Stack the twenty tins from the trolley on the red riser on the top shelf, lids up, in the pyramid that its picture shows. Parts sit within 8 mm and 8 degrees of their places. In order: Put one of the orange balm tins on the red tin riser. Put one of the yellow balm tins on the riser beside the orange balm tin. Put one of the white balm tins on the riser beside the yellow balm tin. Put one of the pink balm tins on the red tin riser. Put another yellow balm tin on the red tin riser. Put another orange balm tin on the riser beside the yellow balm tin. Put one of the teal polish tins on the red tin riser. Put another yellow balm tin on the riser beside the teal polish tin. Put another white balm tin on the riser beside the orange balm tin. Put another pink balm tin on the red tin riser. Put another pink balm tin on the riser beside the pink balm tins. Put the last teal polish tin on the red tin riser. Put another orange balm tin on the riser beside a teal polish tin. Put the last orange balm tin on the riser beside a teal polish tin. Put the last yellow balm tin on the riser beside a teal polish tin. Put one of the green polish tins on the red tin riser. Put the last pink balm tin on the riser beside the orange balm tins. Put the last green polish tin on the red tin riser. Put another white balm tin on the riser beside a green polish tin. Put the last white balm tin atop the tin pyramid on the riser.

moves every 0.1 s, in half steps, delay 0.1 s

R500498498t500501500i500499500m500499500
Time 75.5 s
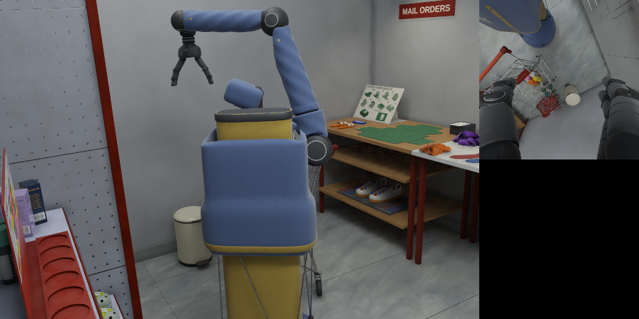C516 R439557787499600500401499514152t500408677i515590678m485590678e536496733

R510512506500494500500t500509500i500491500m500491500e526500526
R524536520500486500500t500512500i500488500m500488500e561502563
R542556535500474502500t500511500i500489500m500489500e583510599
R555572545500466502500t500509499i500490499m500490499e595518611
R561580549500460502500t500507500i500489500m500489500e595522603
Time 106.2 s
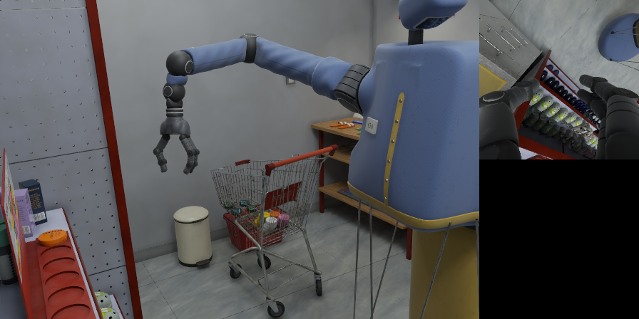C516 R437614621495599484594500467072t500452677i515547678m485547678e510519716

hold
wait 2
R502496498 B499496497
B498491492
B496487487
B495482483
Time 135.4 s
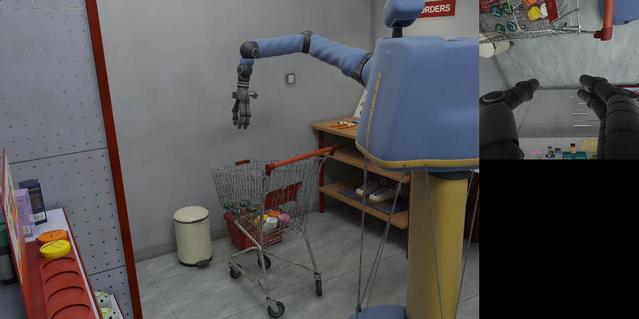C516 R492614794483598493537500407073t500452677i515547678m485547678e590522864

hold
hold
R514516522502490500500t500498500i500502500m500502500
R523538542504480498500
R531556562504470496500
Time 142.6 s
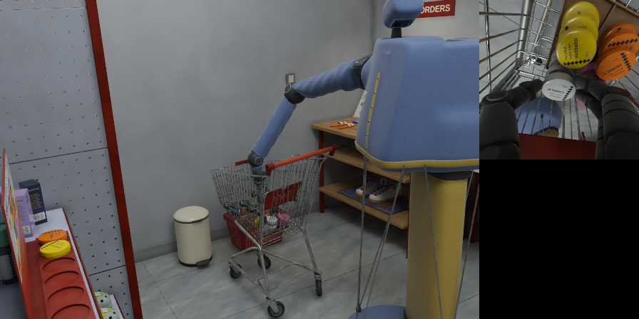C516 R526762841519598491561495579057t500458677i515534678m485542678e574586857

R476400526
R475390544
R477388554500506500500
R479386562502514502500
R487382556504526502500
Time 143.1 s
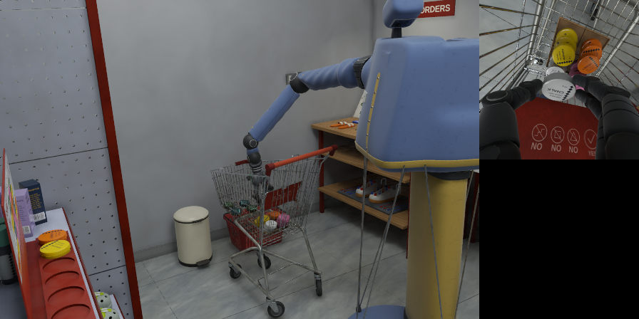C516 R520735852517598491563496577057t500458677i515533678m485541678e584571865

R495376544504536504500e562454533
R500372524504544506500e572452533
R506372504504548506500
R506368488502552506500
R506372474502554506500
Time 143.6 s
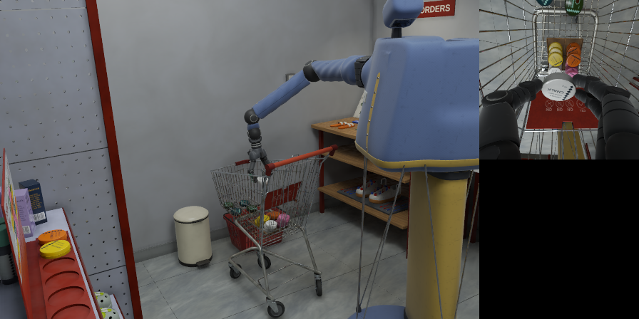C516 R519705859509599490585497553057t500458677i515533678m485541678e602561872

R500376460500558506500
R491382448498558506500
R483386436496560508500
R479390428494560508500
R477394422492560506500
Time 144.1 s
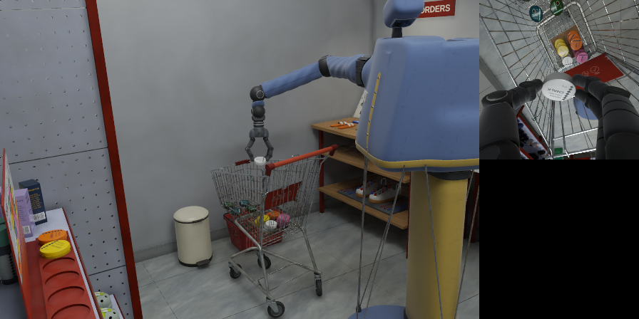C516 R517674849496599490600504503057t500458677i515533678m485541678e621557876

R473398418490560506500
R469404416488558506500
R467406414488556506500
R467404410486556506500
R467406410486554506500
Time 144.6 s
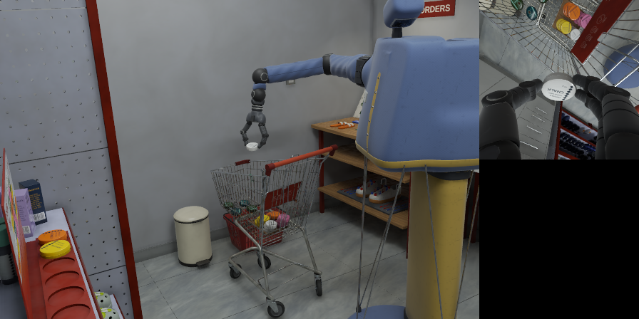C516 R508645826482598488583509446057t500458677i515533678m485541678e621554876

R467410412484550504500
R465412412484548504500
R467418414486542504500
R467422416486536504500e454468487
R473432430488530502500e460464488
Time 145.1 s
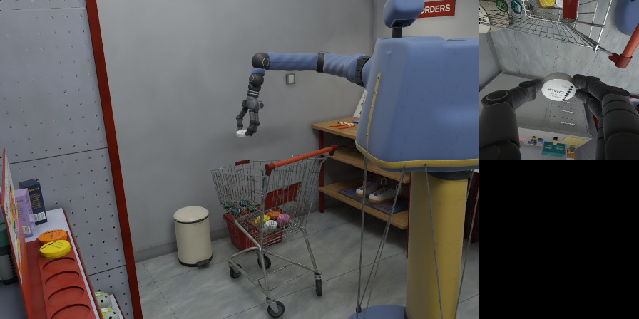C516 R498624806472595487554505416057t500458677i515533678m485541678e611551875

R477442440490524502500e464470488
R490468466496512502500e484484494
R498488488e500496500
hold
R504498498498500500500
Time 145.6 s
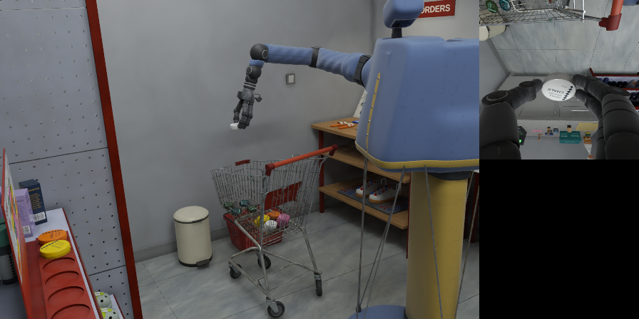C516 R493614794467593486539500408057t500458677i515533678m485541678e603544872

hold
B502502505
B506506515
B510511527
B514516538
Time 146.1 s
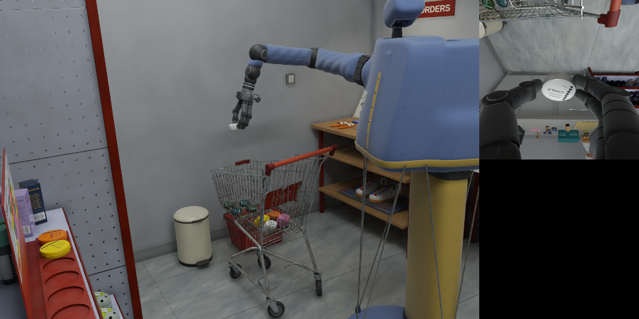C516 R488614788467593484542499409057t500458677i515533678m485541678e592544867

B518521549
B521525558
B523528565
R504494500 B526531571
B527533575
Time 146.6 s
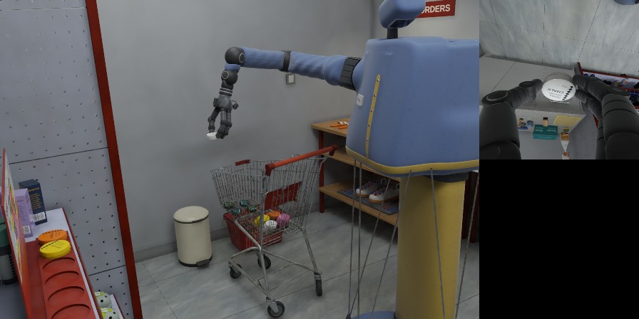C516 R463614743471593479558499418057t500458677i515533678m485541678e554544842

B528535580
Rt500513497i500493499 B528535582
B528535581
B528534578
B526531573
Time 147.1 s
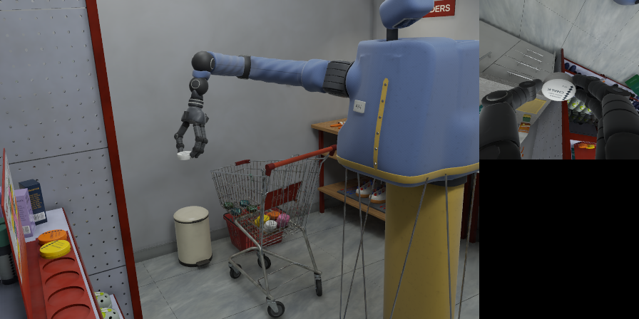C516 R439614657479593471580499441057t500459676i515534678m485542678e491544773

B524528566
B521526559
B518522551
B515517541
B512513531
